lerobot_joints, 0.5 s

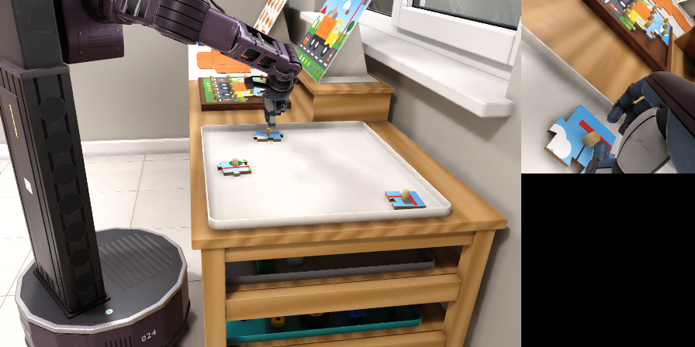R joints 82 103 -106 101 127 -51 -78, 311 -417 779, 0 0 -100, 57 82 0, 13, tips 14 22 90, 15 57 92, 5 36 62, -8 34 55, -18 33 50. Torso joints 557. Base. Camera -456 -1192 1161, 62 65 -43, 73 -68 2
{"j1.pos": 81.6, "j2.pos": 102.6, "j3.pos": -106.1, "j4.pos": 101.3, "j5.pos": 126.9, "j6.pos": -50.5, "j7.pos": -77.7, "grip.pos": 16, "thumb_x.pos": 14.4, "thumb_y.pos": 21.7, "thumb_z.pos": 90.2, "index_x.pos": 14.7, "index_y.pos": 57.3, "index_z.pos": 92.0, "middle_x.pos": 5.5, "middle_y.pos": 36.4, "middle_z.pos": 62.4, "ring_x.pos": -8.0, "ring_y.pos": 33.7, "ring_z.pos": 55.2, "little_x.pos": -17.9, "little_y.pos": 32.5, "little_z.pos": 50.1, "t1.pos": 557.2, "forward.pos": 0.0, "left.pos": 0.0, "turn_left.pos": 0.0}

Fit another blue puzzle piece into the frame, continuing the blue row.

{"j1.pos": 80.6, "j2.pos": 100.7, "j3.pos": -109.2, "j4.pos": 99.9, "j5.pos": 128.8, "j6.pos": -47.2, "j7.pos": -80.6, "grip.pos": 10, "thumb_x.pos": 14.4, "thumb_y.pos": 25.3, "thumb_z.pos": 89.8, "index_x.pos": 14.7, "index_y.pos": 53.2, "index_z.pos": 90.9, "middle_x.pos": 5.5, "middle_y.pos": 36.4, "middle_z.pos": 62.5, "ring_x.pos": -8.0, "ring_y.pos": 33.7, "ring_z.pos": 55.2, "little_x.pos": -17.6, "little_y.pos": 32.5, "little_z.pos": 49.9, "t1.pos": 557.2, "forward.pos": -0.1, "left.pos": -0.1, "turn_left.pos": 0.0}
